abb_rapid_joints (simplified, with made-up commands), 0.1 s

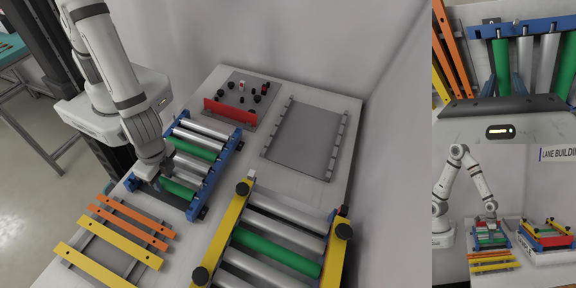R joints 26 22 131 0 28 -30, 408 -170 916, -1 0 -100, -6 100 0, 37. Torso joints 522. Base. Camera 726 -386 1501, -34 53 -78, 86 51 -3
MoveAbsJ [26.1,21.6,130.7,0.0,28.0,-29.7], v10, fine, tool0;
g_MoveTo 37.0;
Set_torso [521.5];
Set_base [0.0,0.0,0.0];

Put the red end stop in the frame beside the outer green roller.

MoveAbsJ [24.5,17.2,130.5,0.0,32.7,-28.1], v200, fine, tool0;
g_MoveTo 22.0;
Set_base [-0.1,0.0,0.0];
